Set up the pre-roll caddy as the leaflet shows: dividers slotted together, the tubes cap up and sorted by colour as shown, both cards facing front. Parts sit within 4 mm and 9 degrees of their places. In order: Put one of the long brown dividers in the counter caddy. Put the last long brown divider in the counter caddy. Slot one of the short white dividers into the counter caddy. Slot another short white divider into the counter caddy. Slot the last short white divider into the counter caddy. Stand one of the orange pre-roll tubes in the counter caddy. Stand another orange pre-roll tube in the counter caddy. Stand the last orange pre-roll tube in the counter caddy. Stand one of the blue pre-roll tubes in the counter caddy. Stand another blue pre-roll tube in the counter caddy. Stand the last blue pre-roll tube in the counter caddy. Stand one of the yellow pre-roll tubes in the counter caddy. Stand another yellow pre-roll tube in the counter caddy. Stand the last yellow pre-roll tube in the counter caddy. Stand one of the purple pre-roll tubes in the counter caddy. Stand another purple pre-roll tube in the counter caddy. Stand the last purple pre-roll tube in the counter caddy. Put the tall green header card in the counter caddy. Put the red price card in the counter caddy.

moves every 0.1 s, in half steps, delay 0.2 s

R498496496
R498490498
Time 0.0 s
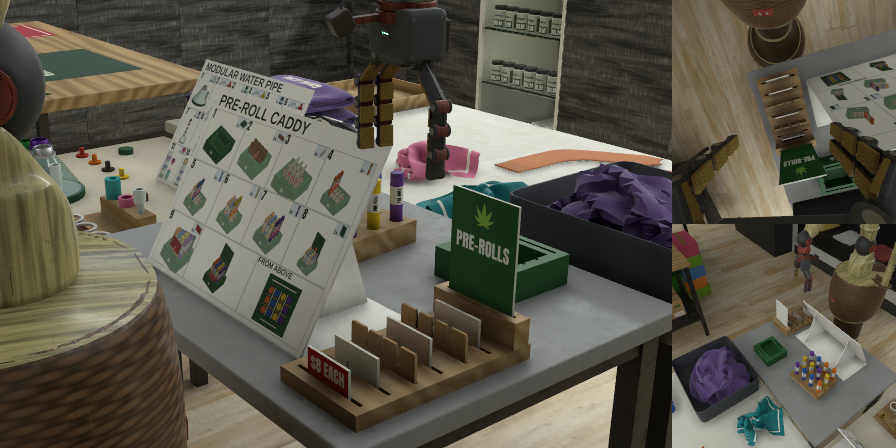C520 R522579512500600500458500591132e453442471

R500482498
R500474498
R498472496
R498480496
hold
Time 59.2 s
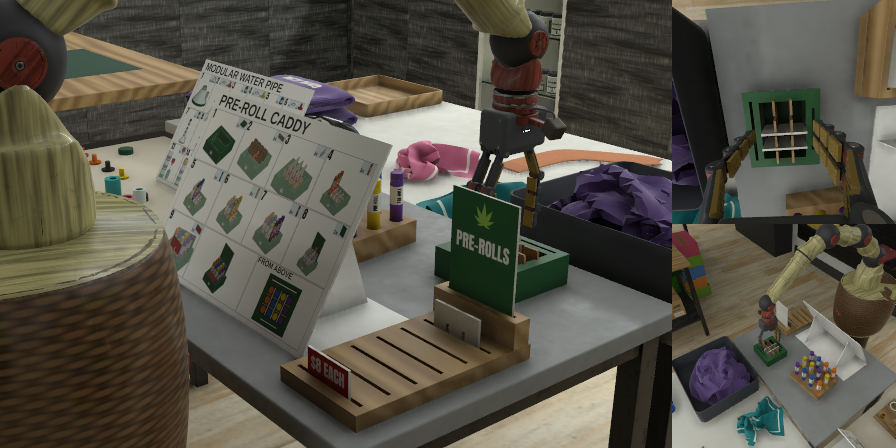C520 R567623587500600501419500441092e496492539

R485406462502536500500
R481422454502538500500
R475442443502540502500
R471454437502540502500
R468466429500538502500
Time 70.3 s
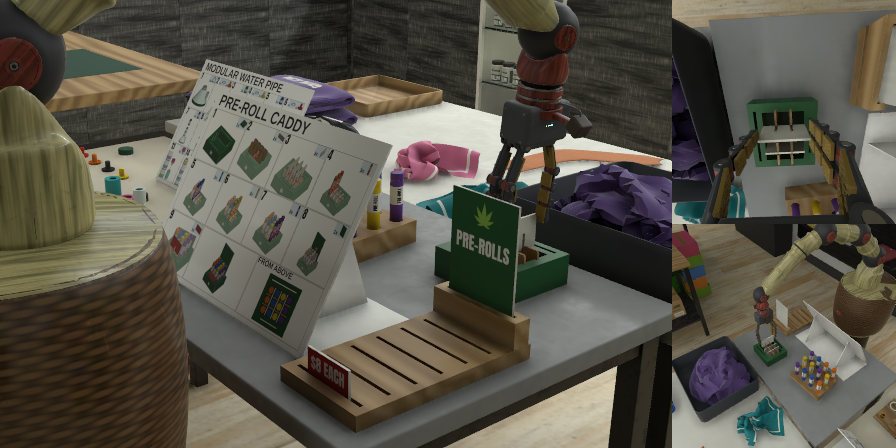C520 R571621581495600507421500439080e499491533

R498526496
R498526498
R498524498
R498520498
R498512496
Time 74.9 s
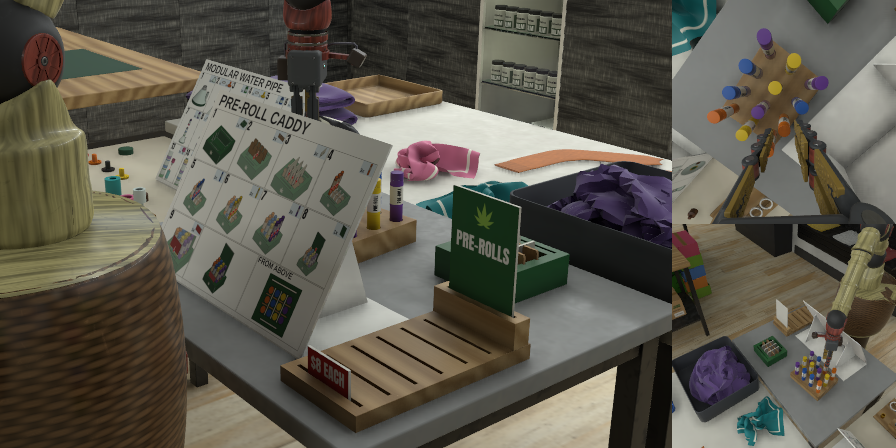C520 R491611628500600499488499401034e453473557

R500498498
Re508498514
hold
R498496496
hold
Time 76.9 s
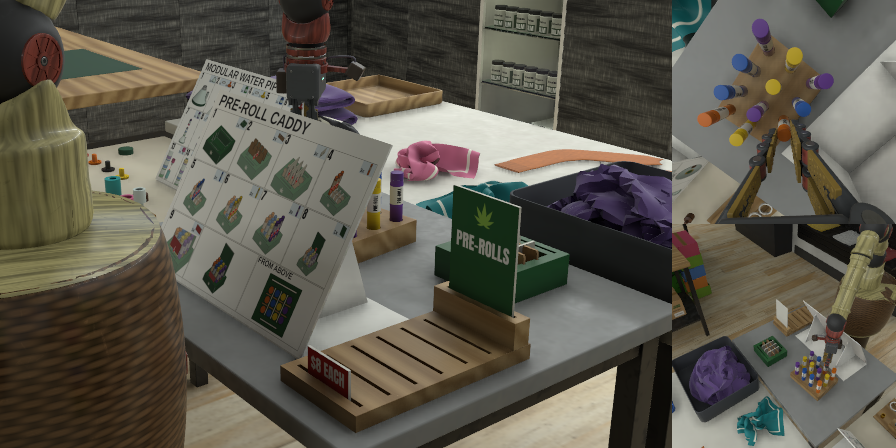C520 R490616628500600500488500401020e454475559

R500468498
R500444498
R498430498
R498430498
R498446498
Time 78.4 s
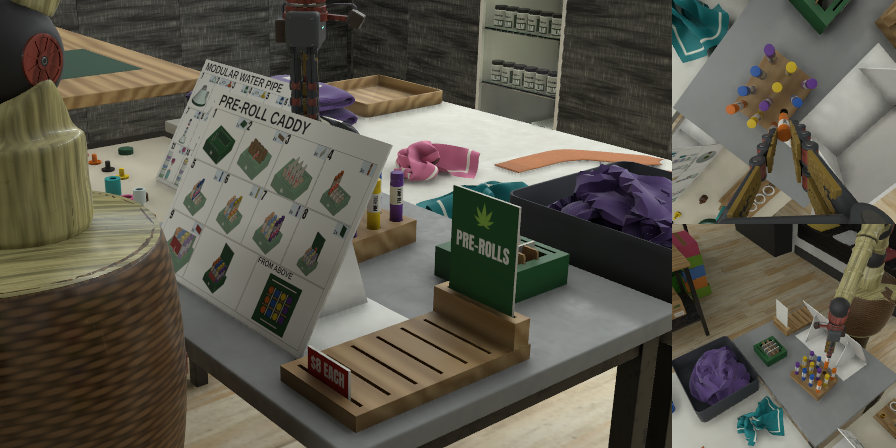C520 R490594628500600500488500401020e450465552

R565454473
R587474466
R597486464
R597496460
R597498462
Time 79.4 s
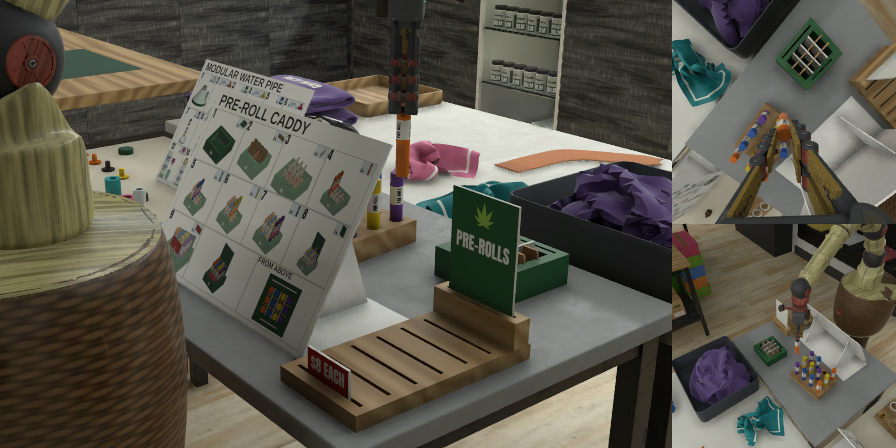C520 R531584613499600500488500401020e467466543

R597508462
R591520462
R585532464
R563548473
R538558481
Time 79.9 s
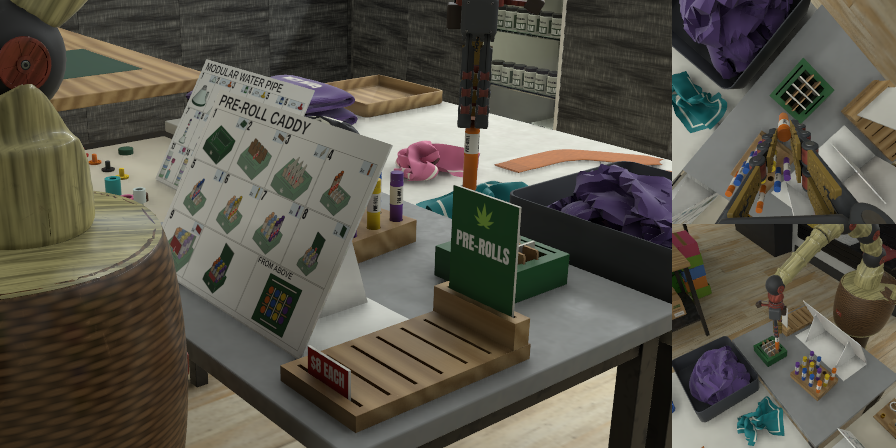C520 R557588604499600500488499401020e481475542

R514550490
R502532496
R496514498
R496506496
hold
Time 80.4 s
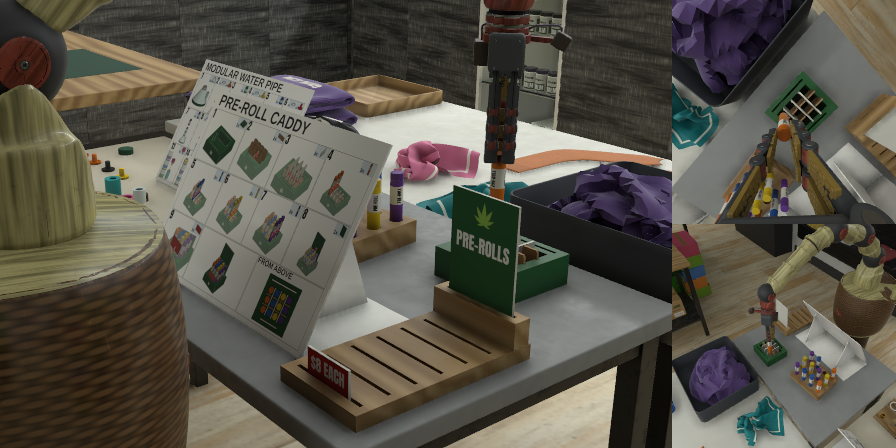C520 R565600601500600499488499401020e489484543

R500498498
hold
hold
hold
hold
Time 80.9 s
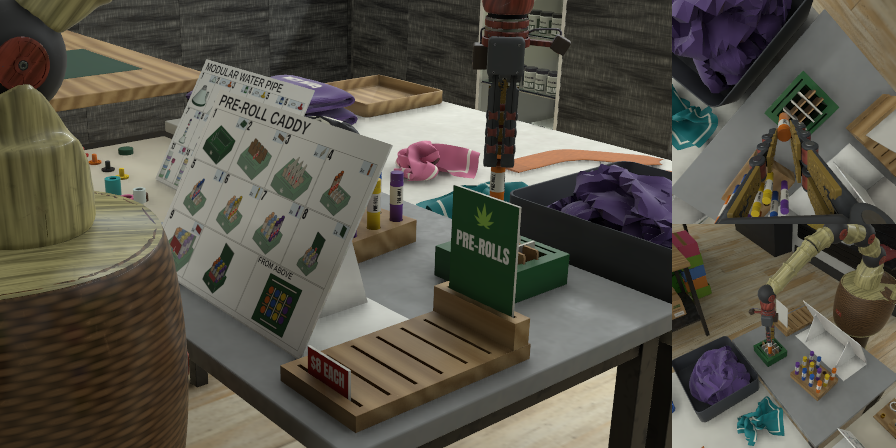C520 R565601601500600500488500401020e489485543

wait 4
R498498498
R498502500
R498508500
R498516498
R498528496
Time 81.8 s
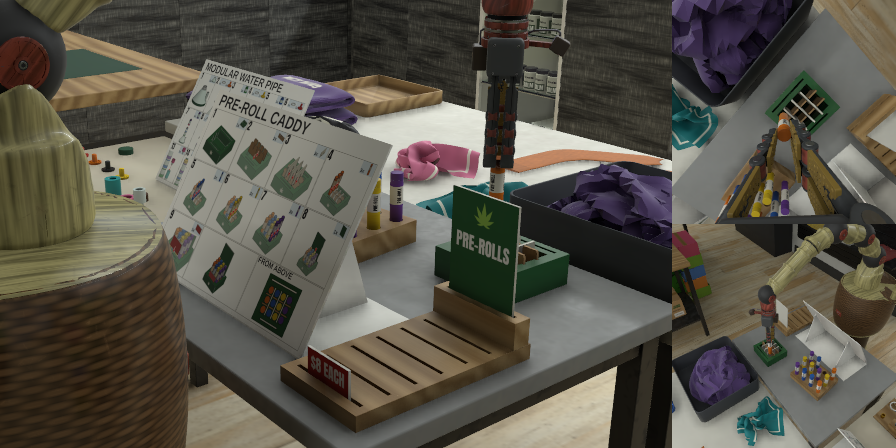C520 R564601602500600500488500401020e489485543

R498538496
R498542496
R498538498
R496528496
R498516498
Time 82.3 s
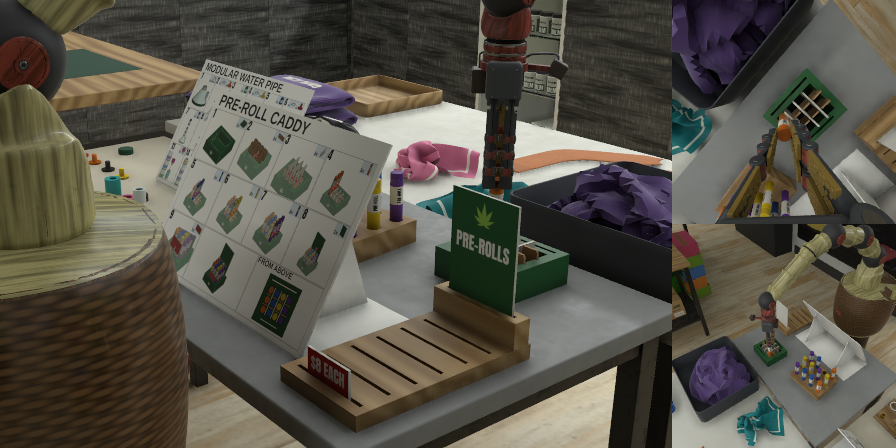C520 R565610602500600499488499401020e491489545

R498506496
hold
R498498496
hold
R498498498498500500515
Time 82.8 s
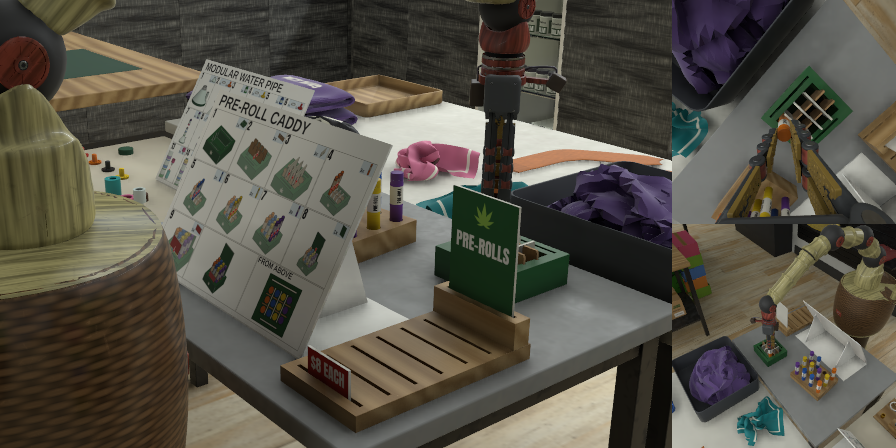C520 R564615602500600500488500401020e492492545

R498498498498500500507
hold
hold
hold
hold
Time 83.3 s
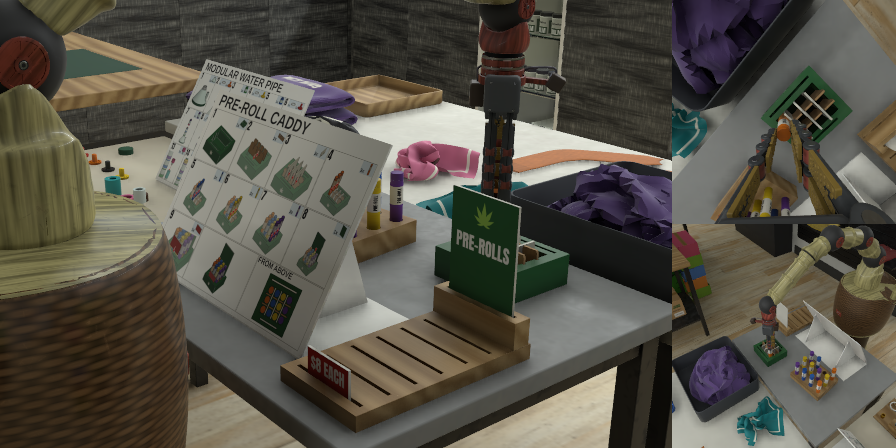C520 R564615602500600499488499401025e492492546

hold
hold
R500480496
R498464498500500500507
R488448508502498500500
R472444519502494500500
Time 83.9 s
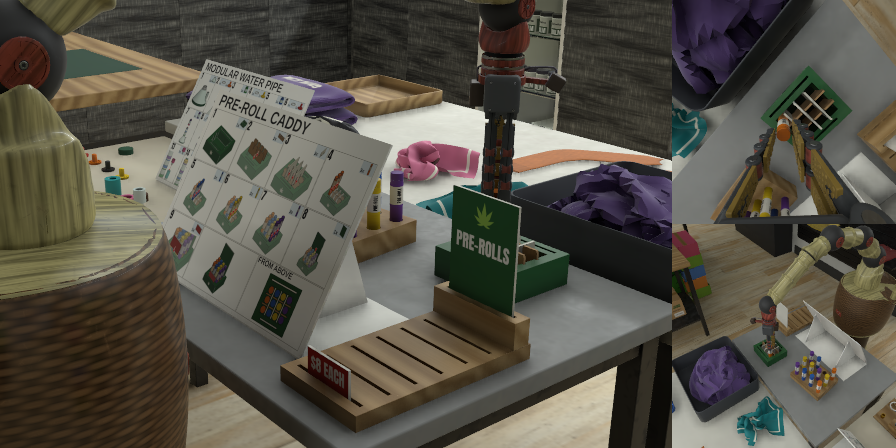C520 R564615602500600499488499401027e492492545

R447452541500492500500
R427466560500492500500
R414482570500494500500
R416488570500494500500
R416492568500492502500
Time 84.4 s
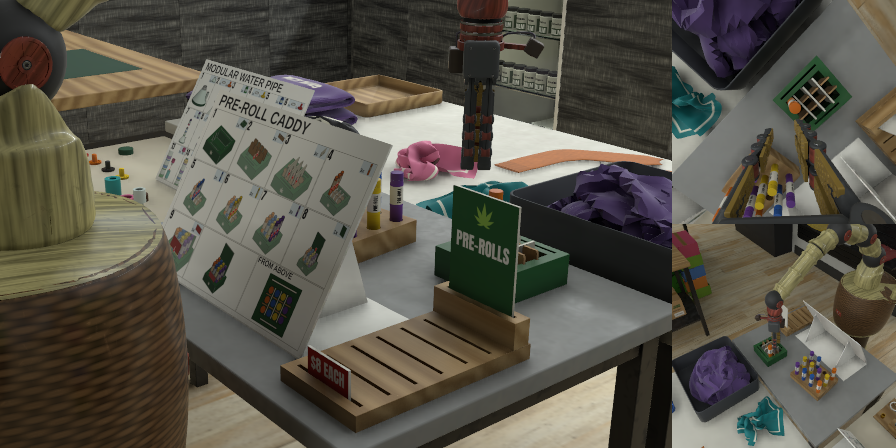C520 R554603610500600500493500400034e484484548

R416494568500492502500
R414494570502492500500
R414494570502492500500
R414492570502492502500
R414494570500492502500
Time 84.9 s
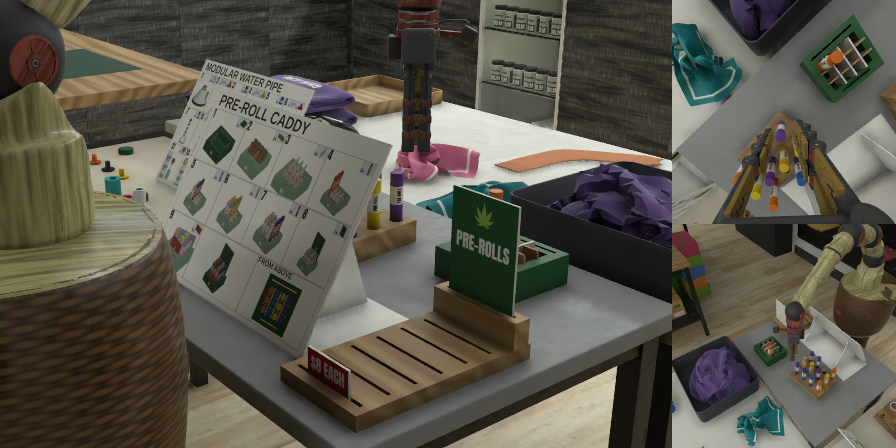C520 R534602627500600499498499400034e473482557

R416498570502492500500
R416506568502492500500
R425518558502494502500
R437528549502494502500
R461536527500494502500
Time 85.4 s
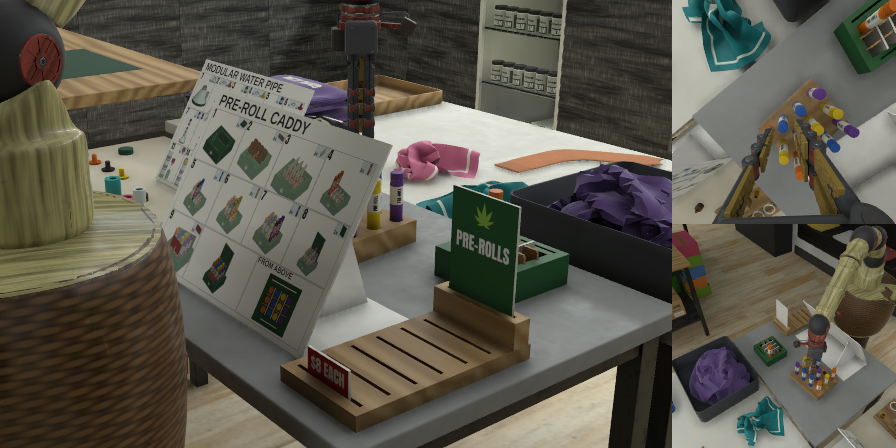C520 R510602649501600500506499400034e462485567

R484530510502496500500
R498520498
R500506494
Re508512514
R498496498
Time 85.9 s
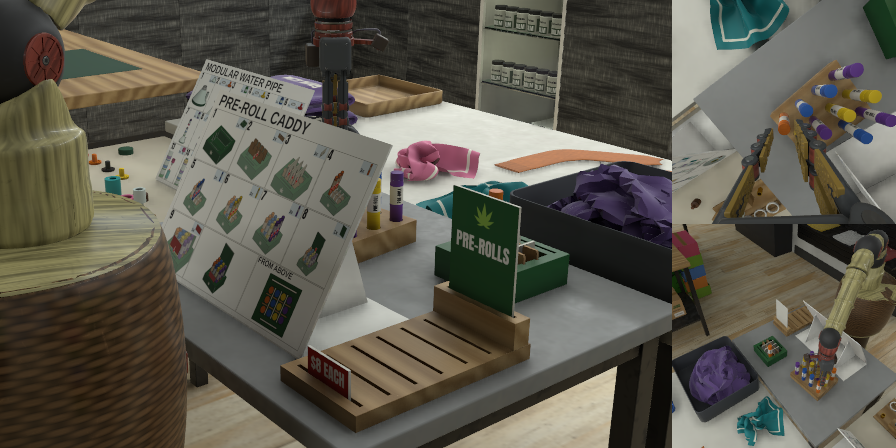C520 R501610656500600500510500401034e459491572

hold
hold
hold
hold
hold
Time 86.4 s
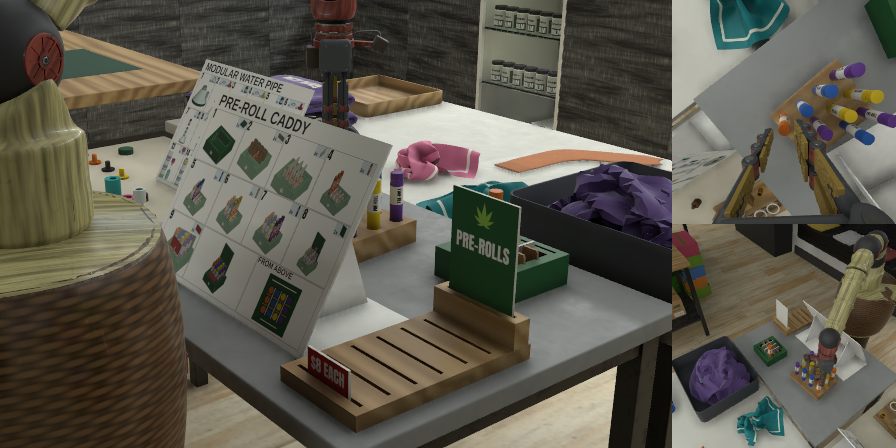C520 R501611656500600500510500401034e459491572

R500506496
R500514494
R500520494
R500516498500500500481
R500510498
R500502498
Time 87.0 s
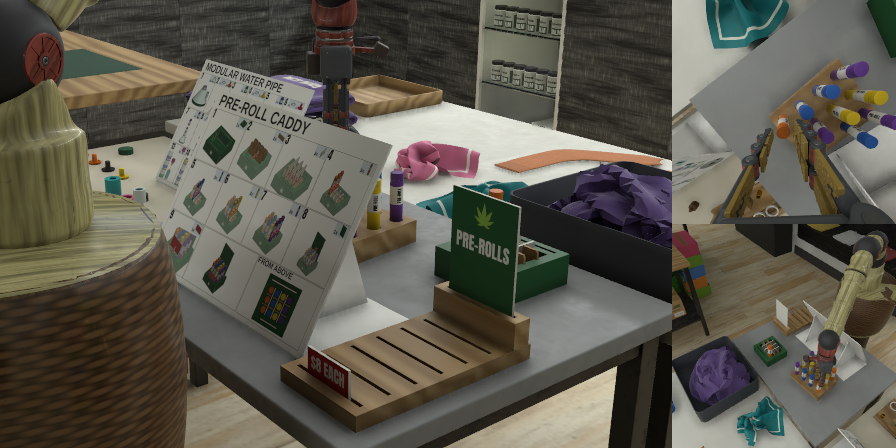C520 R501614656500600500510500401034e460492573

R498498496
hold
hold
hold
hold
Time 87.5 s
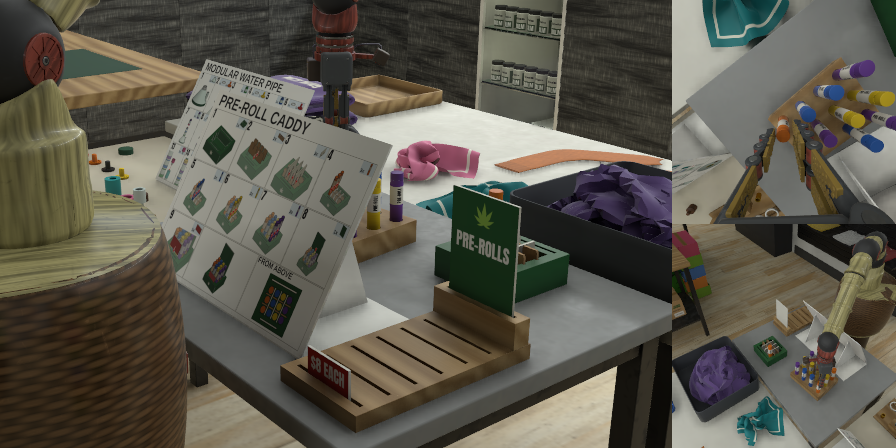C520 R501616656500600500510500401024e460494574

R500494498
R500482498500500500493
R498466496500500500504
R498444496
R498430496
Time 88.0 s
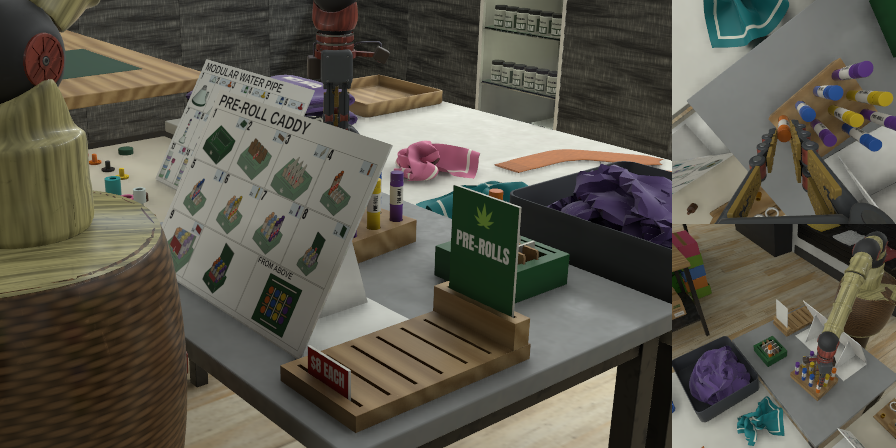C520 R501614656500600500510500401020e460493573

R498432498
R498446498
R500466498
R500480498
hold
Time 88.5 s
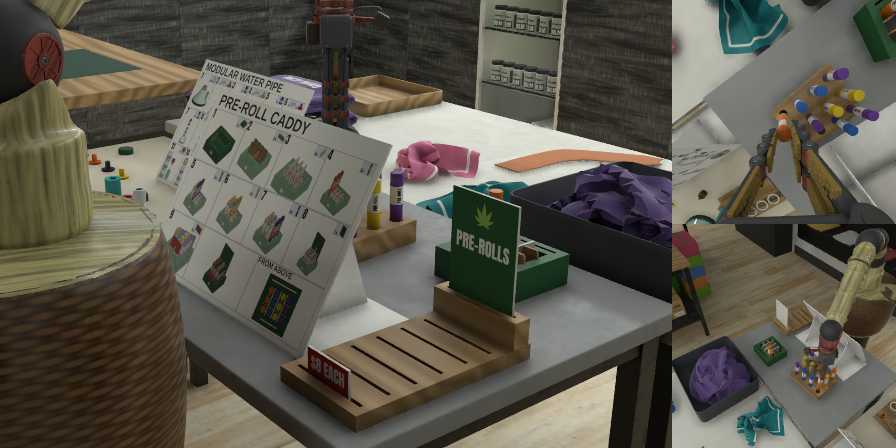C520 R501600656500600500510500401020e458486570

hold
R498494496
hold
hold
hold
R500482496
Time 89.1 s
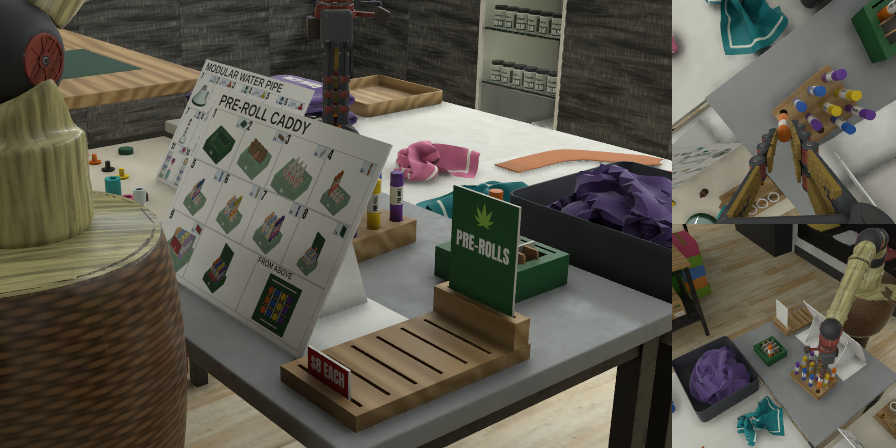C520 R501598656500600500510500401020e458485570

R502466494
R508440486
R519424474
R537426457
R553444441
R566470427500500502500
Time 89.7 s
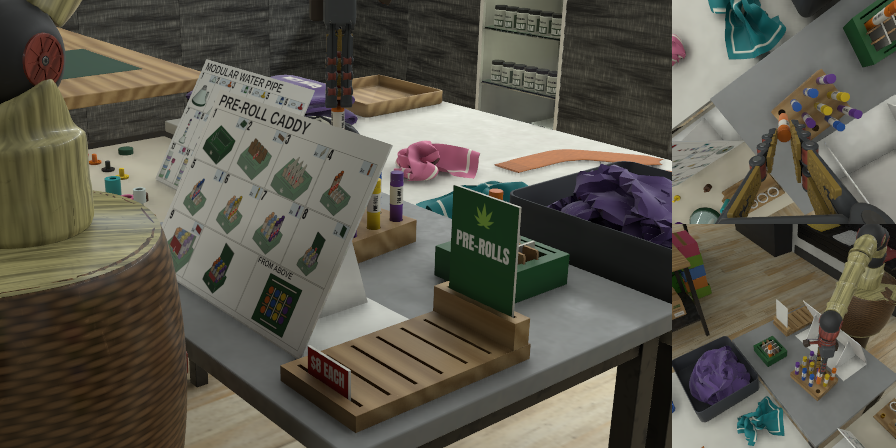C520 R503588654500600500510500401020e458479566

R570490424
R572502424
R570506424
R570506424
R570508422
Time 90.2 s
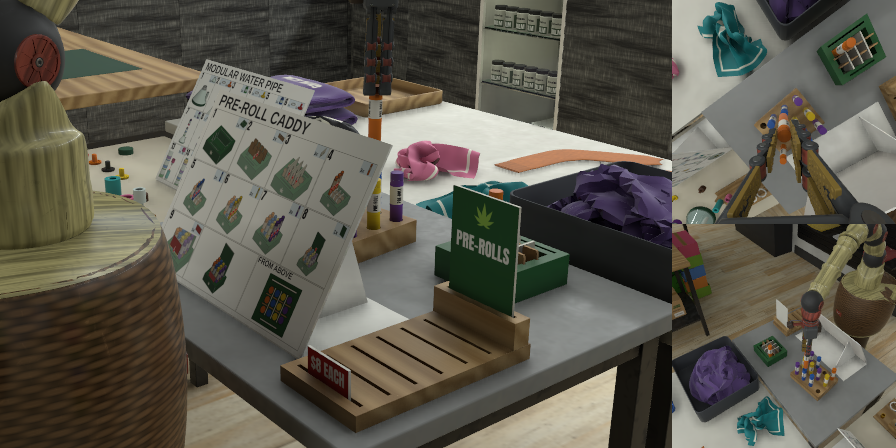C520 R521582636499600500510501401020e465473555

R570508422500500500500
R570506422
R570508422
R570510424
R570520426498500500500
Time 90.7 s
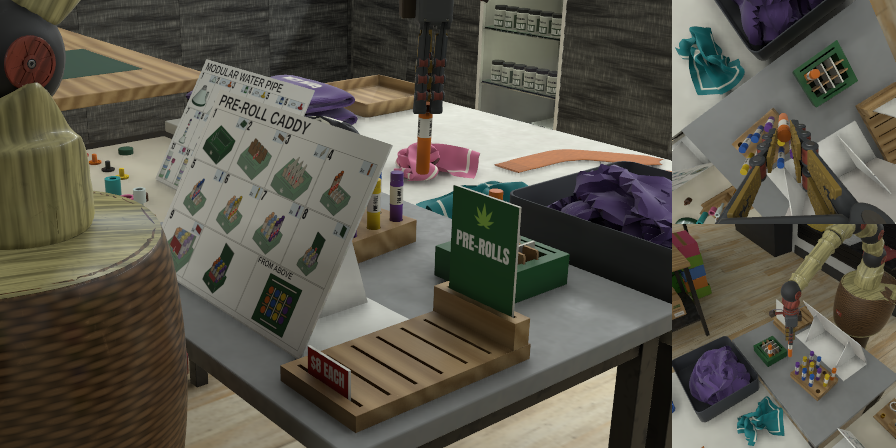C520 R540585617498600501510501401020e474472546

R566530429
R551546443
R535552461
R514546478
R502530492
